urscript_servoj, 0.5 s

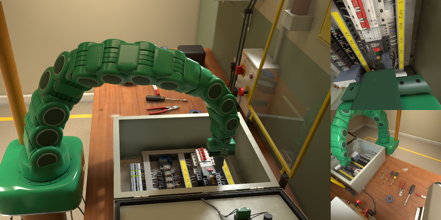R joints -20 12 24 21 -52 20 -72, 678 -63 129, 1 -11 -99, 100 1 1, 0. Camera 322 -928 1007, 13 81 -57, 99 -13 5
servoj([-0.3566, 0.2032, 0.4166, 0.3638, -0.9077, 0.3542, -1.2574])
rq_move(255)

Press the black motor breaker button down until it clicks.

servoj([-0.3406, 0.2016, 0.4108, 0.3723, -0.9176, 0.3534, -1.2383])
